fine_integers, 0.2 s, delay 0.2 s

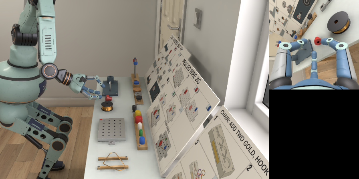R 391 -354 813, 86 18 -47, -44 -16 -88, 44, tips 0 -30 146, 26 15 146, -26 15 146. Base. Camera 482 -1576 1357, 6 91 -40, 100 -5 2
39121,-35392,81348,-17346,13176,-8586,4374,0,-2991,14633,2589,1524,14635,-2567,1483,14647,0,0,0

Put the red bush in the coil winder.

39092,-35391,80722,-16503,13892,-8488,4402,0,-2998,14631,2659,1494,14645,-2582,1552,14653,10,13,0
